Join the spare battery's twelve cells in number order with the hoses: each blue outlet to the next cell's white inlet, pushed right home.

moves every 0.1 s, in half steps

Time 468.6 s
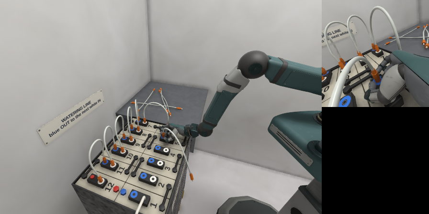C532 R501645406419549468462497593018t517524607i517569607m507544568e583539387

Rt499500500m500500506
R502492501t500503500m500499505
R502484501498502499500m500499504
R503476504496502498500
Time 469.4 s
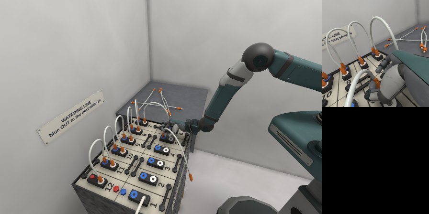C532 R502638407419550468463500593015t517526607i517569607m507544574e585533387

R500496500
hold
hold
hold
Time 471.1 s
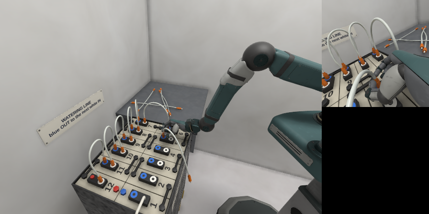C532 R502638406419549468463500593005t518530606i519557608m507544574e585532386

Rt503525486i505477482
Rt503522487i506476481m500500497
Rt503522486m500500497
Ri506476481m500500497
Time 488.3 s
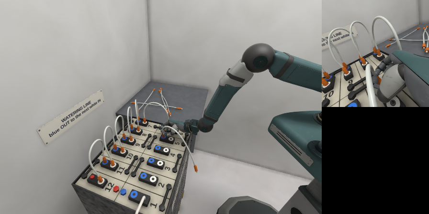C532 R500638406419549468463499593000t519539604i519556607m506545563e585533386

hold
R496508498t502521487i504479486m500500501
R496512498t500508496i501492495m500499505
R496514498498500499500t499491501i499507500m500500506
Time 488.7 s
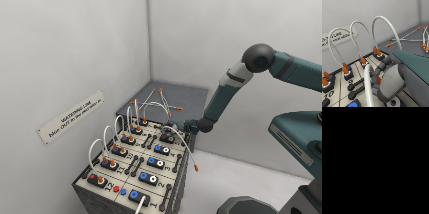C532 R500639405419549468462499593000t519539604i519556607m506545564e585534386

R496514498t498487503i498512501m500498506
Rt498485504i498513502m500500503
Rt499490502i499508501m500500502
R501498498t500497500i500502500m500500504
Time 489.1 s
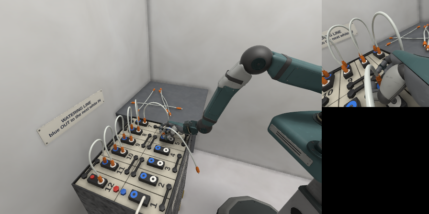C532 R500640405420550467462500593016t517525607i517569608m506544570e584535386

Rm500500504
R502498501m500500502
R506494506m500500503
R509490509500502500500m500500502
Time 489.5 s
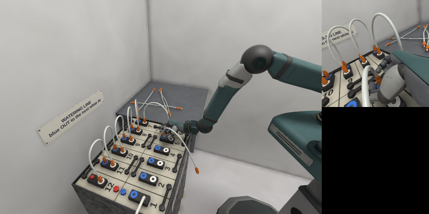C532 R500640405419550468463500593016t517525607i517568608m506544573e585534386

R510488507m500500501
R507492504
hold
hold
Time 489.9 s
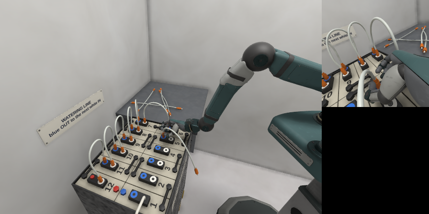C532 R502638406419550468463500593016t517525607i517568608m506543574e585532387

hold
hold
hold
R503500499t500505500i500495500
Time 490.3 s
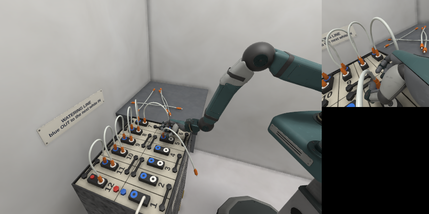C532 R502638407419550468463500593016t517525607i517568608m506543574e585532387

R505500496
Ri500495500
Ri501495500
Ri501495500
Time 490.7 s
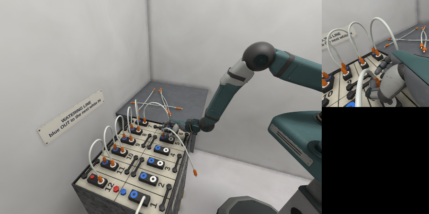C532 R502638406419550468463500593008t517530607i518563608m506543574e585532386

Rt500499500i500495500
Rt500496500i500495500
Ri500495500
Ri501495500
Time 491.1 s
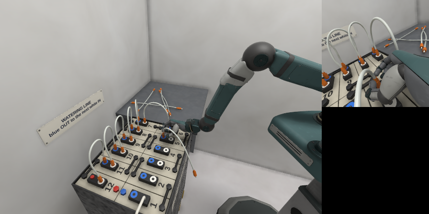C532 R502638406419550468463500593008t517528607i518558608m506543574e585532386

Rt500501499i500499499
Rt501509497i501494496m500500498
Rt502518492i503485489m500500497
Rt503525487i505478483m500500497
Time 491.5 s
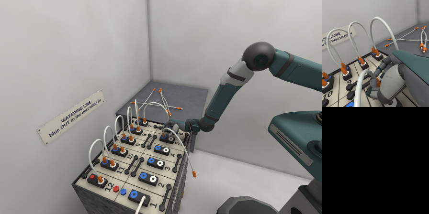C532 R502638406419550468463500593000t518534604i519556608m506543573e585532386

Rt503523487i506476481m500500497
Rt503523486m500500497
Rt503523485i506474479m500500497
Rt503524484i506473478m500500497
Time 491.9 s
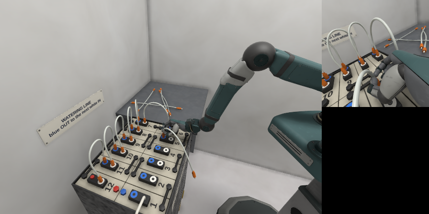C532 R502638406419549468463500593000t518536606i519556609m506544569e586532386

R498502499t504524483m500500497
R496502500t504524482i507472476m500500497
hold
Rt504525481m500500497
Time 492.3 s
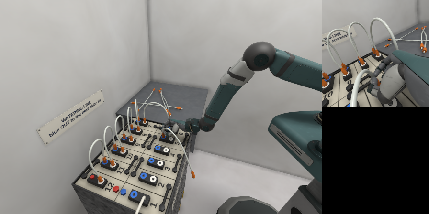C532 R502638406419550468463500593000t518537606i519556610m506544566e586532386

R498506499
R499512497
R499518497i507471475m500501499
R500524496
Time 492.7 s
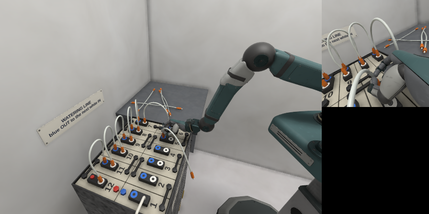C532 R502638406419549468463499593000t518537606i519556610m506544563e585533386

R500532496
R503536495
R506538494t502524484i506473478
R507540492
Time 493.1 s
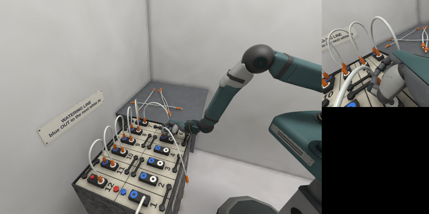C532 R501639406418548468463499593000t519538604i519555608m506545563e585535386

R508540493t502523485i506473479
hold
hold
R505526496
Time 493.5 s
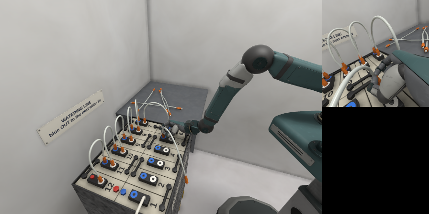C532 R501639406418548468463499593000t519538603i519555608m506545563e585535386

R502516496
R501514498
hold
R502524496498500499500
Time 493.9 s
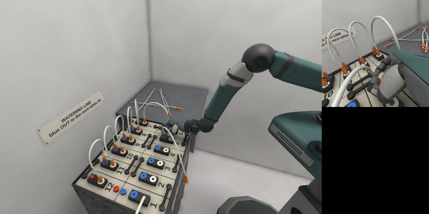C532 R501639406419549468463499593000t519538604i519555608m506545563e585534386

R503532495
R504540493
R505546491
hold
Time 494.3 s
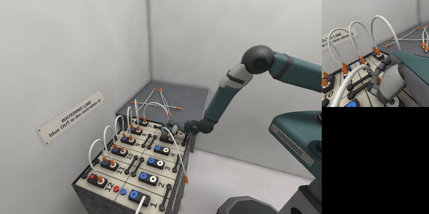C532 R501639406418548468463499593000t519538603i519555607m506545563e584535386

Rt502523486i506473480
R506542494
hold
R506540494
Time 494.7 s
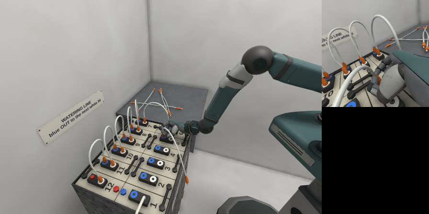C532 R501640406418548468463498593000t519538603i519555607m506545563e584536386

R505528496
R501516498
R501514498
hold
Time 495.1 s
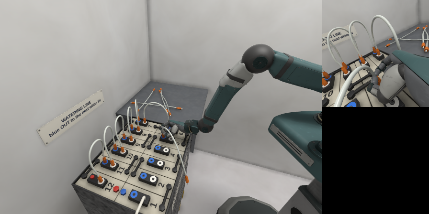C532 R501639406419549468463499593000t519538603i519555607m506545563e585534386

R500524496
R501532494
R502542492
R502548492
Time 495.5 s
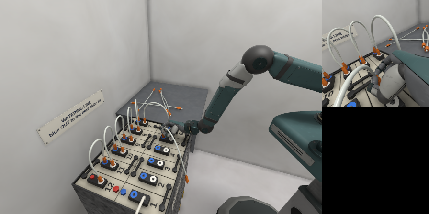C532 R501639406418548468463499593000t519538603i519555607m506545563e584535386

R502548492
R504546493498500495500t502523487
Ri506473481
hold
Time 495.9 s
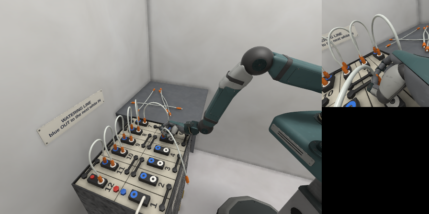C532 R500640405418548468462498593000t519538602i519555606m506545563e584536386

R504542493
R502528496
R497514501
R496512503
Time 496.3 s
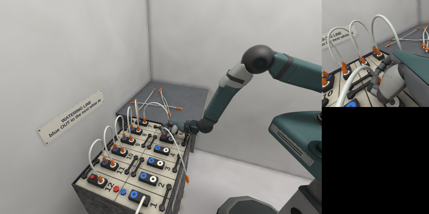C532 R500639406419549468463499593000t519538603i519555607m506545563e585535386

hold
R497522496
R498532495
R498540495
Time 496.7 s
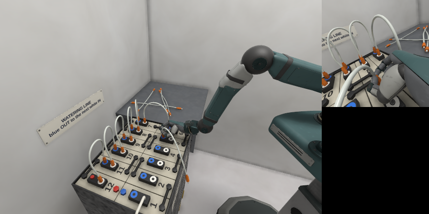C532 R500640406419548468463498593000t519538603i519555607m506545563e584535386

R499548493
hold
R501546494
hold
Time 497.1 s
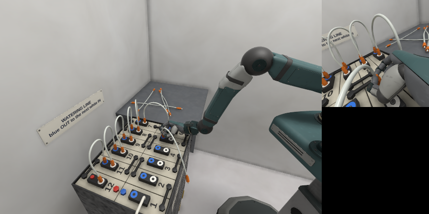C532 R500640406418548468463498593000t520538602i519555606m506545563e584536386

hold
R501522498
R500504500
R498502499
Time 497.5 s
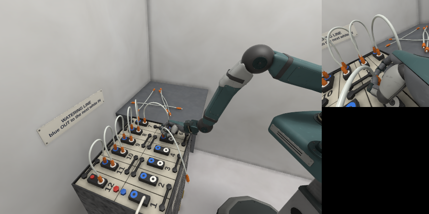C532 R500639406419550468463499593000t519538603i519555608m506545563e585534386

R498504499
Rt502524485
Ri507473479
R498502499500500500500
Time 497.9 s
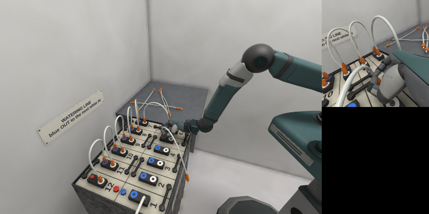C532 R500639406419549468463499593000t519538604i519555608m506545563e585534386

hold
hold
R498506499i507473478
hold
R498508499t502519489i505479484m500500502
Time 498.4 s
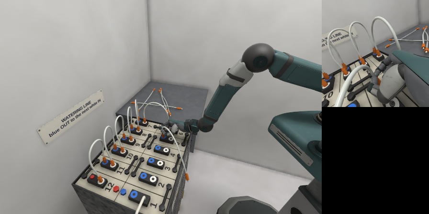C532 R500638406419549468463499593000t519538604i519554608m506545563e585533386

R496512498498500499500t500505497i502495494m500499505
Rt499492503i499510499m500499509
R496512498t498489503i498514499m500500506
Rt498486505i498515501m500500506
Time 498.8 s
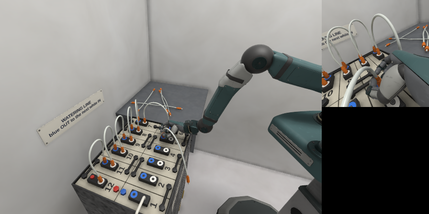C532 R500640406419549468463500593009t518530606i518565607m506544571e585534386

Rt498491502i498508501m500500504
Rt499497499i499501500
Rt500501499
R504496502i500498500
